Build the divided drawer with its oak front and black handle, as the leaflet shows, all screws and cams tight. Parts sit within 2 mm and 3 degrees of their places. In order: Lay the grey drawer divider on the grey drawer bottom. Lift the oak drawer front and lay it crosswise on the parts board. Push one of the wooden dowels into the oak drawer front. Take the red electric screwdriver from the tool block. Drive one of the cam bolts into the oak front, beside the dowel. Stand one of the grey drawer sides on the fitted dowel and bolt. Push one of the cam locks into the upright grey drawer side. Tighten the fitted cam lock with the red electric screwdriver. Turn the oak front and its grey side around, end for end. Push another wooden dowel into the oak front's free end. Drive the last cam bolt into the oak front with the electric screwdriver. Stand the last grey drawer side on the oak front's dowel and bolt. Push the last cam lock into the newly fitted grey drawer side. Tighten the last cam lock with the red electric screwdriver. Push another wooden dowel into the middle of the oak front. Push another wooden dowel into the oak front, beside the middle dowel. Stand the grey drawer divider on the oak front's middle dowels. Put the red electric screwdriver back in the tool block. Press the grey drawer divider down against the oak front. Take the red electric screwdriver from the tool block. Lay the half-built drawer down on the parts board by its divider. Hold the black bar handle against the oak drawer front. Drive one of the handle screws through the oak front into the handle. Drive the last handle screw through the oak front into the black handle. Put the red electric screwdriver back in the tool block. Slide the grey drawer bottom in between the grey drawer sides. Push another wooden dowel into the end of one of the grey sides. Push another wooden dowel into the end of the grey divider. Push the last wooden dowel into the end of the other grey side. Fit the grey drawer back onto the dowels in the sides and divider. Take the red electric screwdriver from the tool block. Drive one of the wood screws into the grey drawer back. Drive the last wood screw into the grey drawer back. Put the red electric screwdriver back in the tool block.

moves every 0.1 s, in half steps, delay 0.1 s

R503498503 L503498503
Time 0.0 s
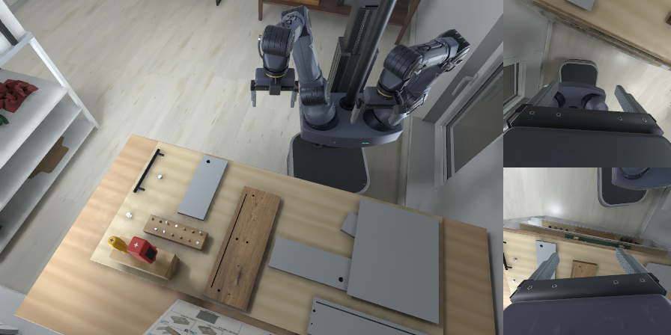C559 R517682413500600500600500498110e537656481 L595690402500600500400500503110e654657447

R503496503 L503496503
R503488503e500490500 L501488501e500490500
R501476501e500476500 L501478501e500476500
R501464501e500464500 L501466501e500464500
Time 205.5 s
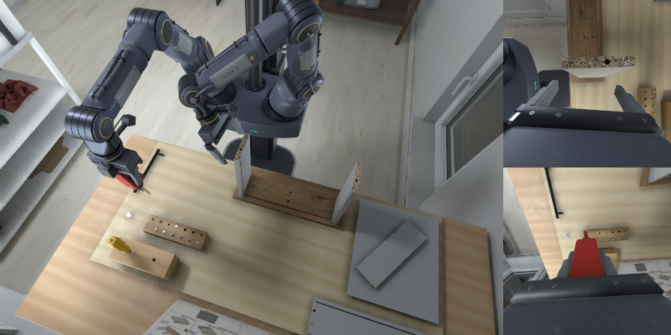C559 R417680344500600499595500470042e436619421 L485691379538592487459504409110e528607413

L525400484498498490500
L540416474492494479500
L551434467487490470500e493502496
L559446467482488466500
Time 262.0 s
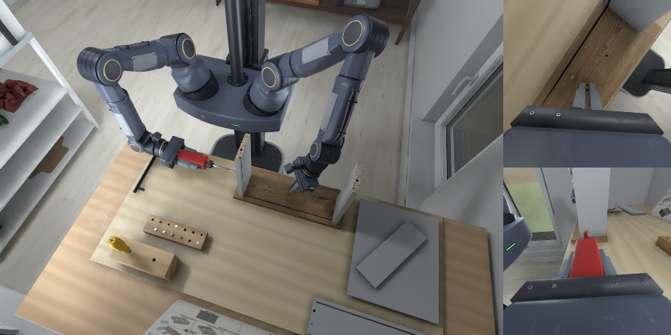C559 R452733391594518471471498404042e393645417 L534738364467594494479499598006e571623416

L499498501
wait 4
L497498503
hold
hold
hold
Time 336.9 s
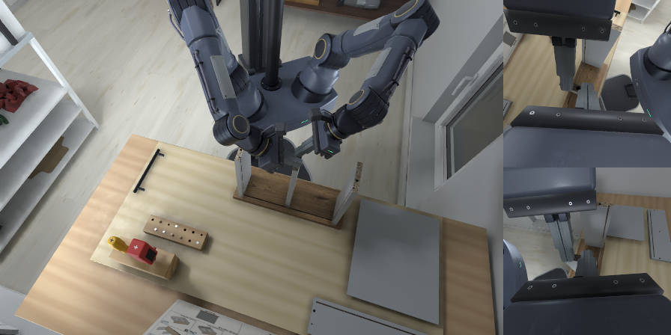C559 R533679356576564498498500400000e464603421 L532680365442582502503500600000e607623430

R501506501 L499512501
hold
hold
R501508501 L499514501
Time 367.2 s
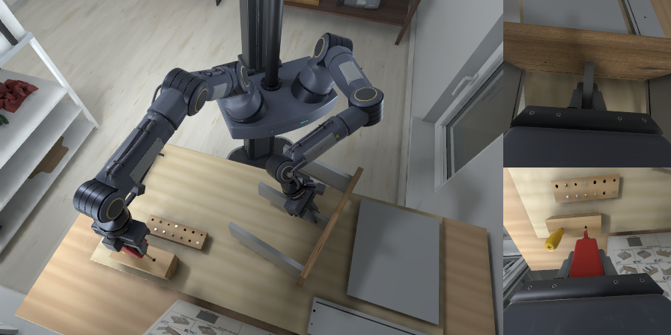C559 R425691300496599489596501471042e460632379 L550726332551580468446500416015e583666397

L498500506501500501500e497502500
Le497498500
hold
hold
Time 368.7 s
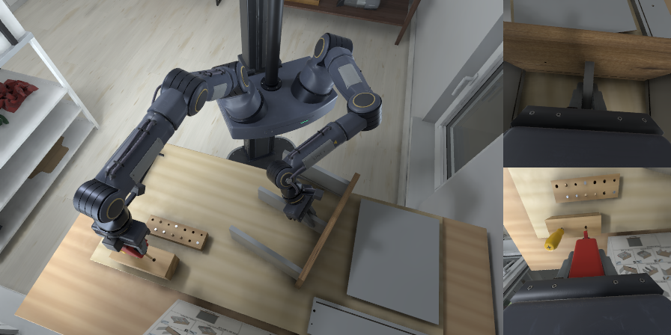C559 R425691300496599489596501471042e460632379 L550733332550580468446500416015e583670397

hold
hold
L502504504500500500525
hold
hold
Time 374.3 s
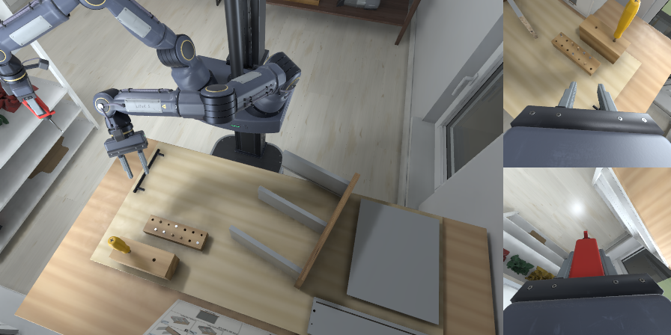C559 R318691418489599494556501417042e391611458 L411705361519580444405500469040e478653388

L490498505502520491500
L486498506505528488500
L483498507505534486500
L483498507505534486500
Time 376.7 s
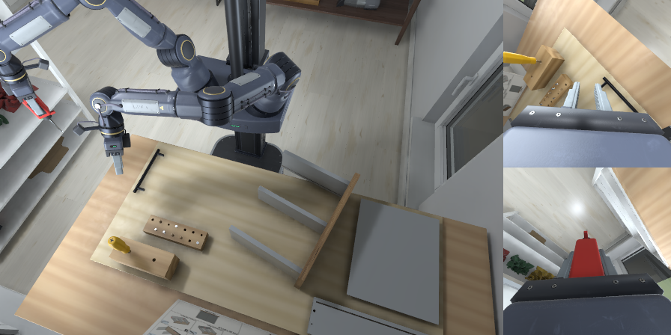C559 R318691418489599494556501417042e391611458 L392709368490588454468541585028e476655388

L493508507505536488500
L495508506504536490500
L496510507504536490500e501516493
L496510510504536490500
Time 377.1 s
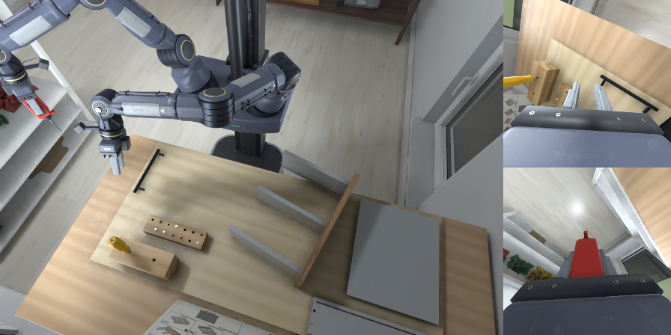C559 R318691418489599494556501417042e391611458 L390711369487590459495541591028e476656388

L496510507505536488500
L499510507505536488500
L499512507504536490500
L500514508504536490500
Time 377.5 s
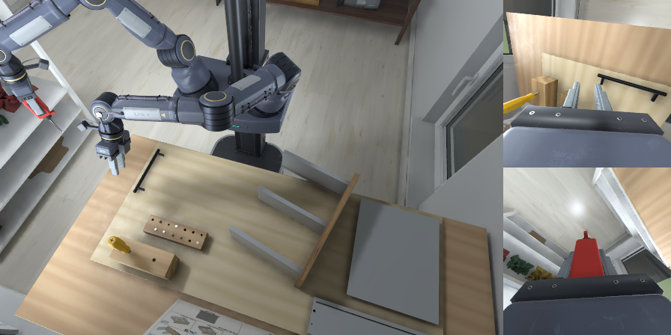C559 R318691418489599494556501417042e391612458 L389714370485593465522537590028e476659387

L500514508504536490500
L500512508504536490500e498516496
L502512507504536490500e500520494
L503514508504536490500
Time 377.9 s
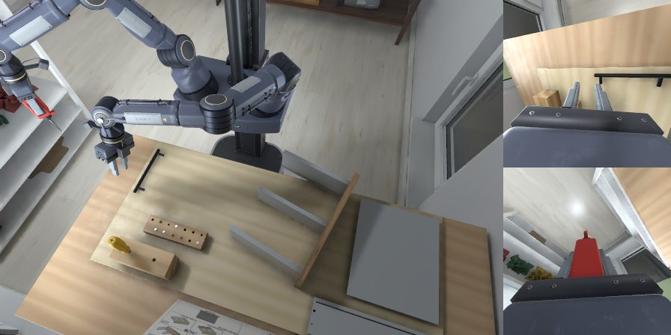C559 R318691418489599494556501417042e391612458 L388717372484595472548532582028e477661386

L505516507502536491500
L505516507502538491500
L505516507504538490500
L506514508505536491500
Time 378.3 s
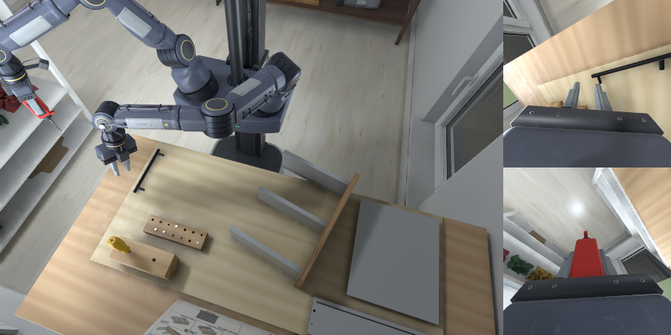C559 R318691418490599494556501417042e391611458 L389720373484596478570527566028e477664384

L506516508505536491500
L507516507504536493500e498520496
L507516507502538491500e497522497
L509518508502538491500
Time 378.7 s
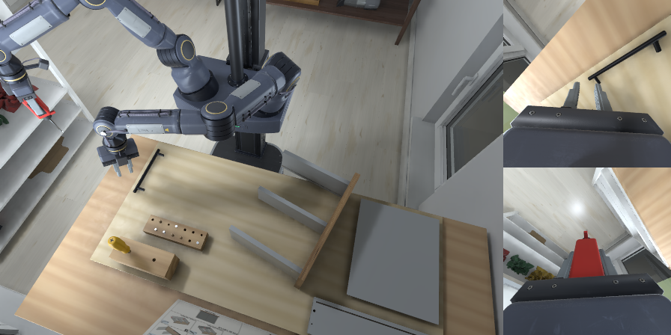C559 R318691418489599494556501417042e391611458 L389724374486598485586520546028e476667384

L509518508504536493500
L510518506504536493500
L509516505504536493500
L510518506504538493500
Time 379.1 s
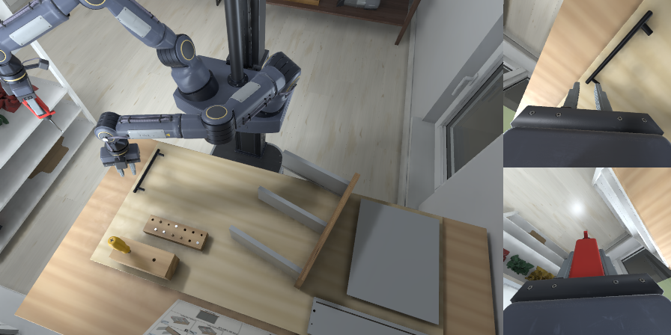C559 R318691418489599494556501417042e391611458 L391728375488599491597513522028e476670383

L510518506504538493500
L510518504504536493500
L509516505504536493500e490520505
L510518506504536493500e492524503
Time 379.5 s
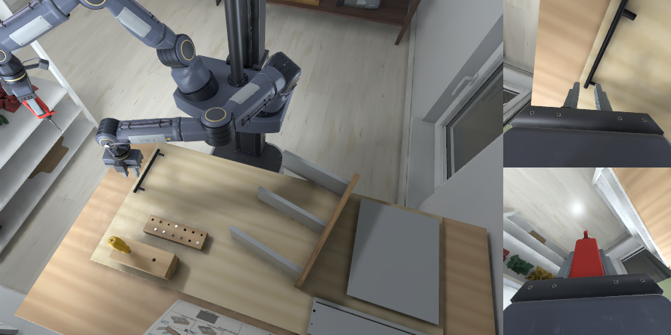C559 R318691418489599494556501417042e391611458 L392732376492600496600508495028e475672384

L510522504502532494500
L510526504504526496500
L506534502503516497500
L503536503
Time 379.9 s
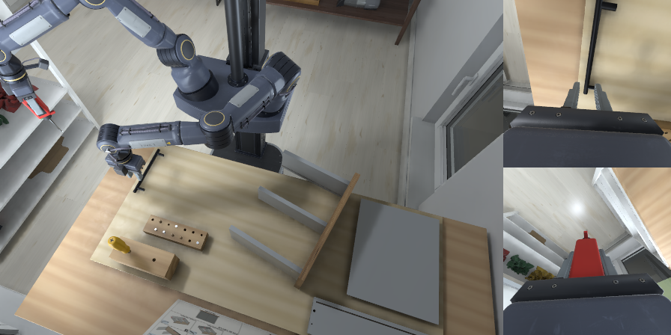C559 R318691418489599494556501417042e391611458 L394737377496600500596503473028e474676384

L503524503
hold
L501498501
L501498501
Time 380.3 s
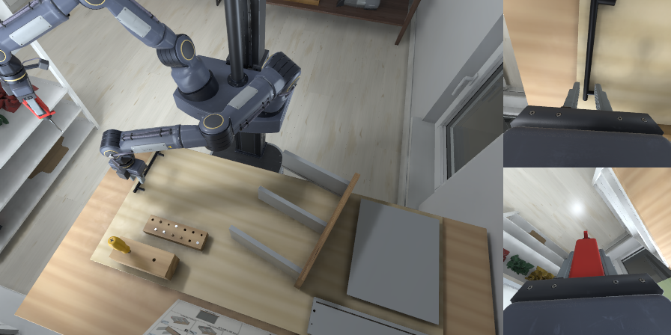C559 R318691418489599494556501417042e391611458 L394742377497600501595503470028e474679384

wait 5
L500498503
hold
hold
L504498501
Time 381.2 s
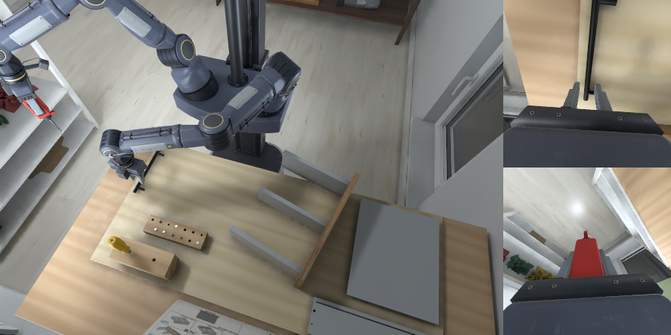C559 R318691418489599494556501417042e391611458 L394742377497600501595503470028e473679384

hold
hold
hold
hold
L503508500498502496500
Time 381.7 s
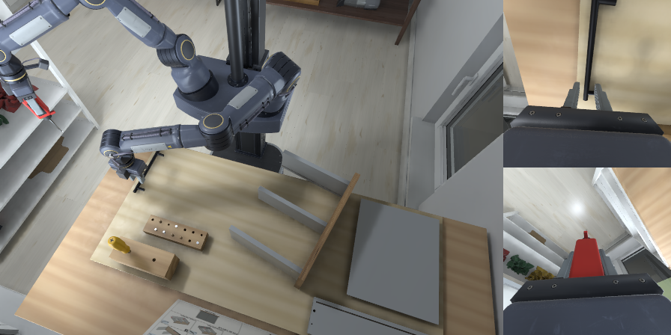C559 R318691418489599494556501417042e391611458 L394742377497600501595503470028e474679384

L501520499497500495500
L501524499498500496500
L503522500
L503516500
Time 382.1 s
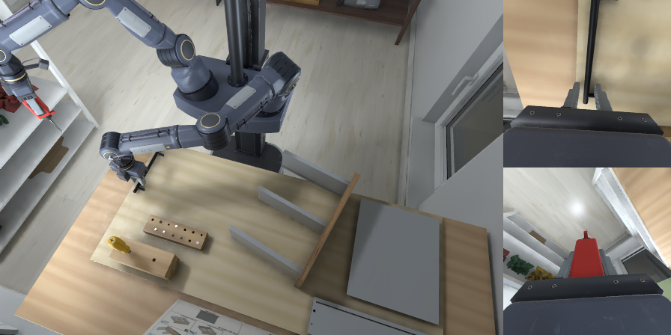C559 R318691418489599494556501417042e391611458 L394746376500600500595500470028e472680386

L503512500
L503506500
L503502503
hold
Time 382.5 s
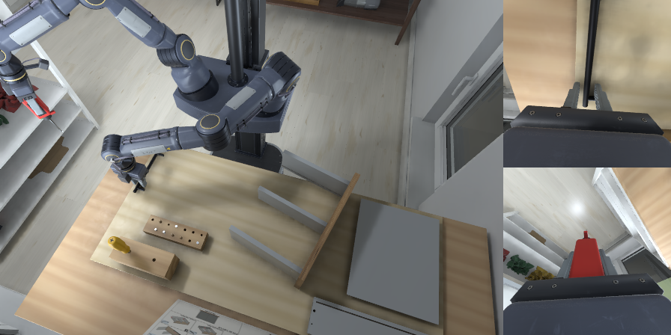C559 R318691418489599494556501417042e391611458 L394748376500600500595500470028e471681386

hold
L503500503500500500472
hold
hold
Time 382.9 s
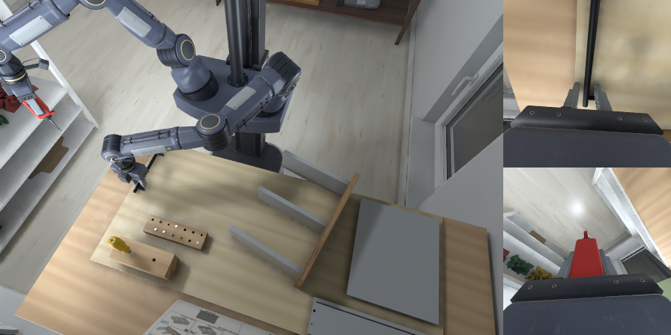C559 R318691418489599494556501417042e391611458 L394748376500600500595500470028e471681386

hold
hold
hold
hold
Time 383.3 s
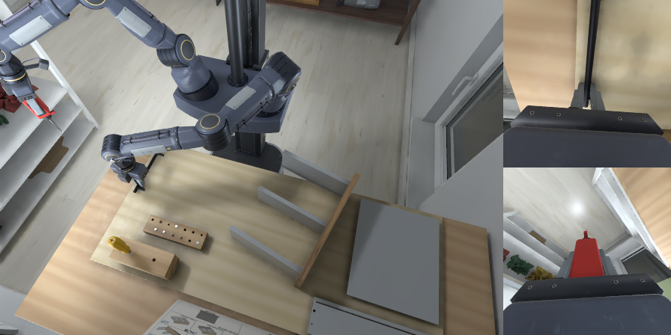C559 R318691418489599494556501417042e391611458 L394748376500600500595500470011e471681386

hold
R514496494 L503482503
R527496481 L504462501
R550496462500502500500 L504448501500498500500e499478501
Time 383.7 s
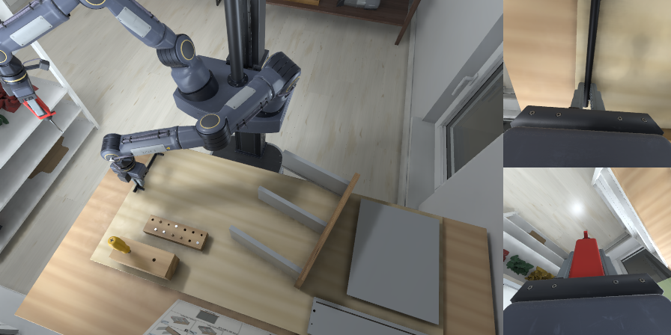C559 R319691417490599494556501417042e391611458 L394747376500600499595500470011e471681386

R569496446 L508446500500496500500e504482498
R583496434500502500500 L524452494501486499500
R585496434500502500500 L540454488501476499500
R589496430497504500500 L558456482501466496500
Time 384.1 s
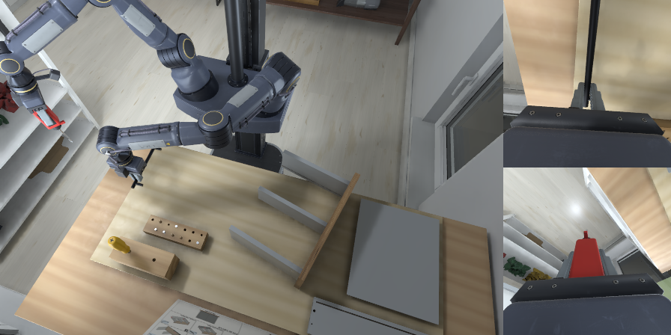C559 R332691405489599494555501417042e396609457 L396737375501600500597499476011e473676385

R589498430 L570456479501462496500
R587498430500502500500 L575460476501462496500
R585498431500502500500 L578460476501462499500e568478469
R587496430 L582460474501462499500e573478472
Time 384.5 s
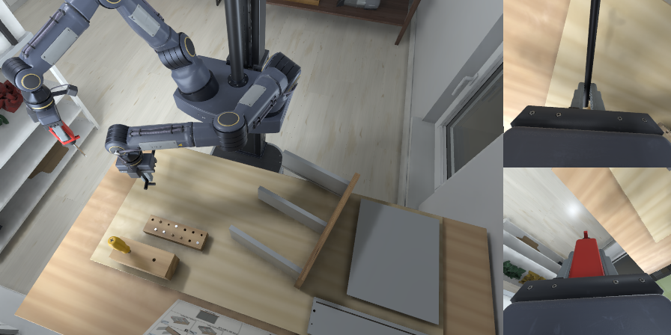C559 R350691390489599494553501415042e402608453 L410729370503600500600497503011e485670378

R589496430499504499500 L588458474501460496500e575480476
R587496433 L589460475501462496500
R587498430499502501500 L593462473500462497500
R588498431499502501500 L596464473501462499500
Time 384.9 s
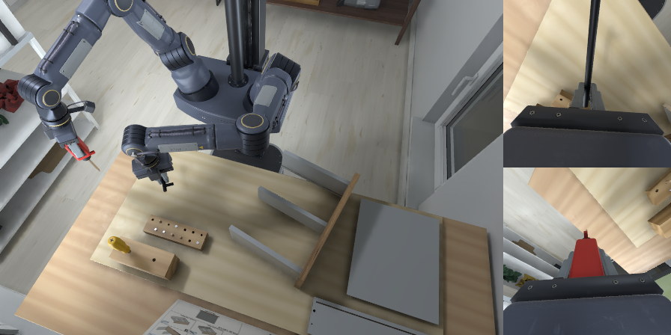C559 R367691375489599494551501414042e409610445 L428721364505600501595495531011e501665372

R587496433 L596464473501462499500e585480492
R585496431499502499500 L599464473501462499500e591482498
R587498430500504500500 L602466473501462499500e591480503
R585498431 L602468473501462499500e588478509
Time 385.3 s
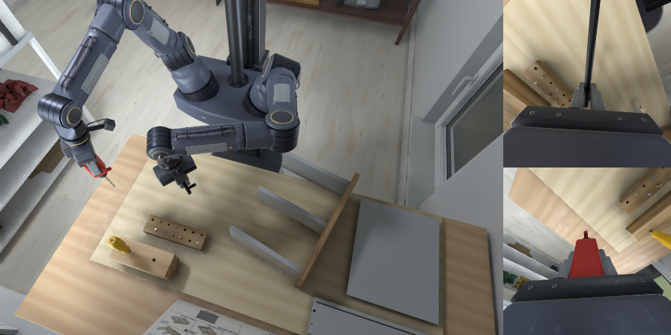C559 R384691359489599494550500413042e416613436 L448714357505600502583495555011e520659370

R587498430499502501500 L605468473500460500500e590476516
R585498431497502500500 L605470473500460500500e591478522
R585498431 L605470473500462500500e587480526
R585498431499504499500 L605470473499462501500e583480531
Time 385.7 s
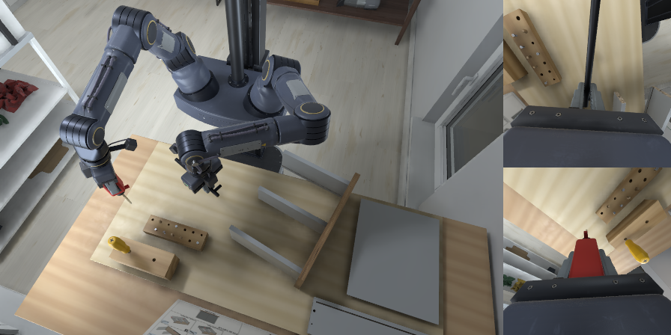C559 R402692344488599494548501412042e425621425 L469708351504600504564495576011e539654373

R581502433 L607474472499462501500e581482535
R568508445 L606476474499462501500e574484537
R550514459497502500500 L606478474499462501500e569484540
R530526478 L606478474499462501500e563484543
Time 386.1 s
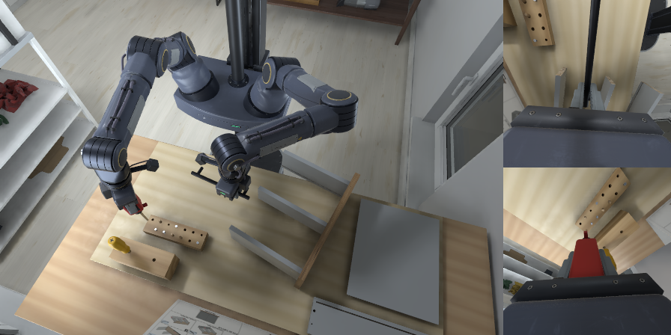C559 R417693330488599494547500412042e431634413 L491703344502600503541496591011e556650379

R511532494 L605480475499462501500e558486543
R501522501 L605480475499462501500e553490542
R499506501 L608482475497462503500e549492541
L605486475497462503500e542492540
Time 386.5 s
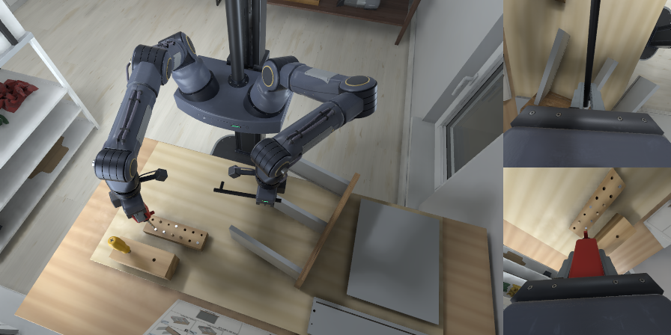C559 R420699328488599493546500411042e433638410 L513699337499600502514498599011e569647389

L605488475496462502500e536494538
L606488477496462502500e533498535
L606490477496462502500e530500529
L602494478497462503500e524502524
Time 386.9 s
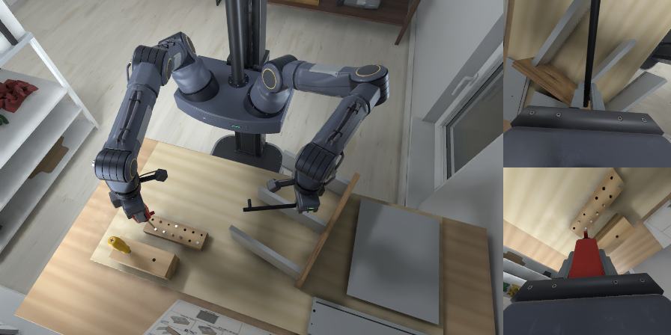C559 R420699328488599493546500411042e433639410 L535697331497600499487500599011e578645397

L605496478497460503500e522506520
L601500480496462502500e519510517
L597502482496462502500e516510512
L594510485497462500500e513514509
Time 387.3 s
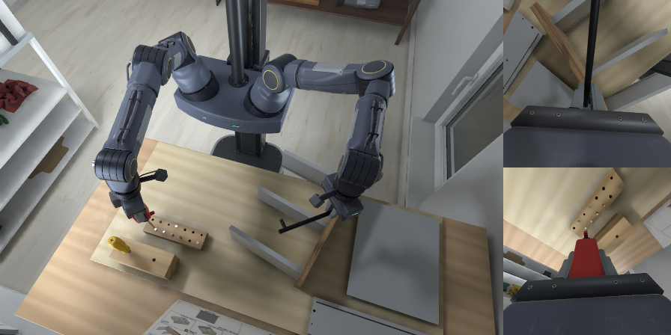C559 R420699328488599493546500411042e433638410 L557697325496600496460502592011e583646402

L590516489499462501500
L586526494499462501500
L576534498500462500500
L560552508501464499500
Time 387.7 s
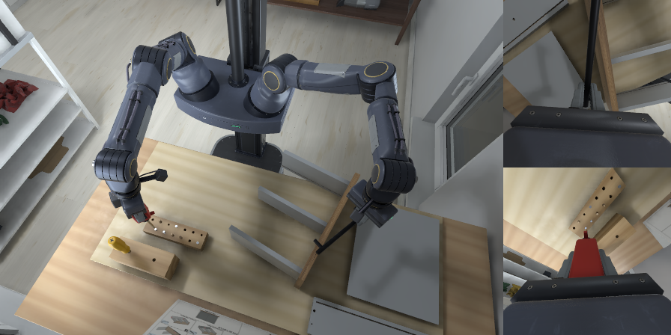C559 R420699328488599493546500411042e433638410 L576702322496600495436502577011e586649403

L538564515504468498500e517530505
L519578527507472498500e520532507
L499584534508476500500e517530507
L488576535507480498500e515524508
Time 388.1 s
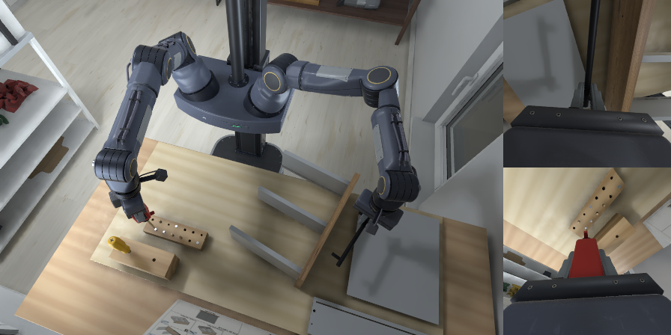C559 R420699328488599493546500411042e433638410 L583717326498600498421500561011e590654405

L482558529506488500500
L480540522503494500500
L480528517
L485514511
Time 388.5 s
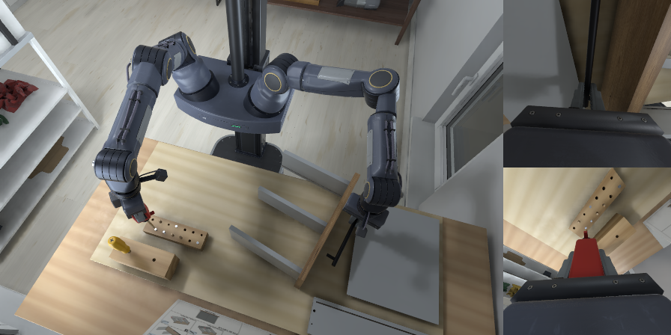C559 R420699328488599493546500411042e432638410 L580729331499600502416498554011e592658406

hold
hold
hold
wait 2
R495498506 L496496502
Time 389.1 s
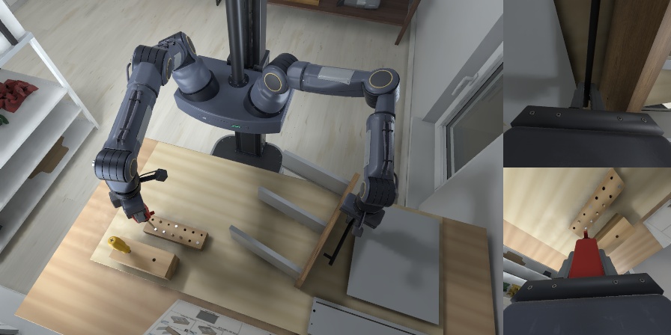C559 R420699328488599493546500411042e432638410 L579731331499600502416498554011e593658407

R493498507
L496496502
hold
hold
hold
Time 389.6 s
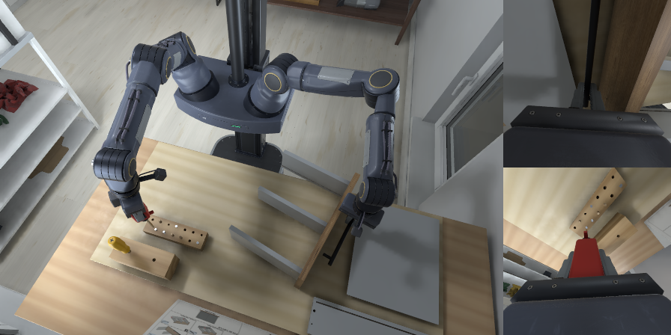C559 R419699328488599493546500411042e432638411 L578731331499600502416498554011e593658407

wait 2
R497506503
R497516503
R497520503
R499514504
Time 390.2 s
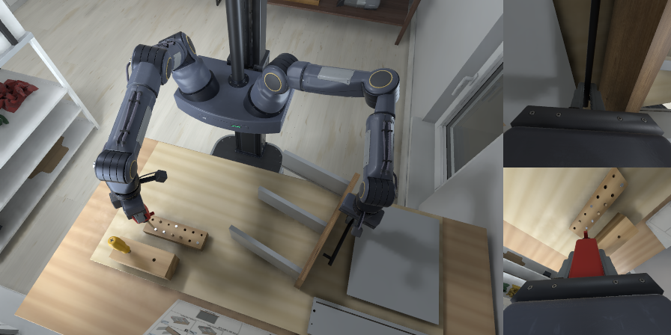C559 R419701328488599493546500411042e432638410 L578731331499600502416498554011e593658407

R499510504
R499508504
R499508504
R497510503
